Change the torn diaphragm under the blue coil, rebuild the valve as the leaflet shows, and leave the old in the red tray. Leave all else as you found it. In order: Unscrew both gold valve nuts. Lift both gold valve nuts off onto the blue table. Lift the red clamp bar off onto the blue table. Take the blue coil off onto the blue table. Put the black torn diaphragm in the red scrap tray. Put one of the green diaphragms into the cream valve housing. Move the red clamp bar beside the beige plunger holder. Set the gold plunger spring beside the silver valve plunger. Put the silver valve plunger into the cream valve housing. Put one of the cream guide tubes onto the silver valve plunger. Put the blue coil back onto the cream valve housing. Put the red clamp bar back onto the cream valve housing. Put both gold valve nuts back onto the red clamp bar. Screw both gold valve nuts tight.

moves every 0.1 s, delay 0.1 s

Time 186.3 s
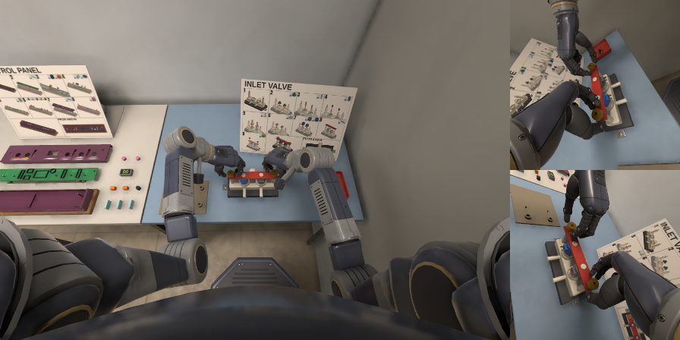C562 R516671336500600500420500560031t514524624i524570626m506570626r490540565l478540558e552629247 L477671336500600500408500461031t515476624i524430626m507430625r490459565l478460558e456628253 E500562

R500499500500455500500 L500500499500456500500
R500499499500457500500l501499501 L500500499500458500500
R500499499500459500500 L501499499500459500500l500501501
R500499499500461500500 L501499499501460500500
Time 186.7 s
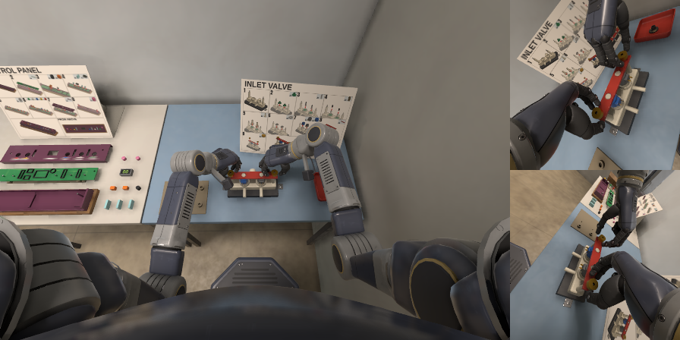C562 R516670336500600500400500499031t514524624i524570626m506570626r490540566l479539560e554625265 L477671336499600499451499413031t515476624i524430626m507430625r490460566l479461559e445629240 E500562

R501499499500461500500e507483541 L501500498501461500500
R501500499500460500500 L501500499500460499500
R501500499500459500500 L501499500500458500500
R500499499500455500500 L500499500500454500500
